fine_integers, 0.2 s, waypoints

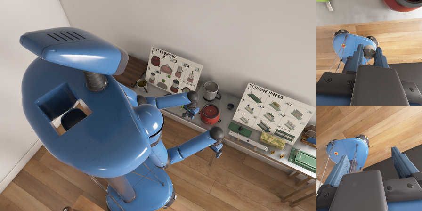R 400 -353 173, 0 0 -100, 0 -100 0, 94. L 500 -88 129, 0 0 -100, 5 -100 0, 27. Base. Camera -139 -596 1549, 32 43 -85, 74 -67 -6
40033,-35254,17317,31410,13,1,9400,50046,-8802,12916,31370,845,-44,2665,0,0,0

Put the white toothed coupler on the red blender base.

40041,-35262,17334,31411,13,0,9400,50046,-8820,12897,31377,846,-52,0,3121,-1108,0
